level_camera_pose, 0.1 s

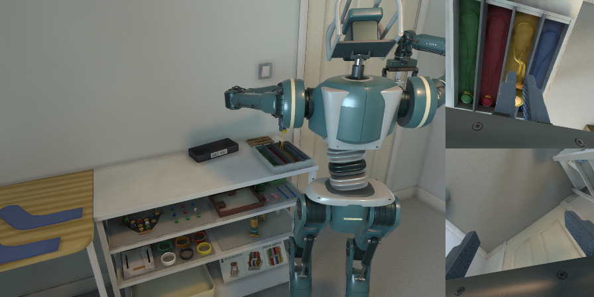R 765 403 1435, 0 100 0, -99 0 11, 110. L 283 635 1567, 1 100 1, 95 -1 31, 11. Base. Camera 779, -2 42 91, 100 4 0
R691601609500600500401500511110 L571659642501600501595499531011 B500500500

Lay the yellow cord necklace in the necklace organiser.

L574668632501600501595499531000
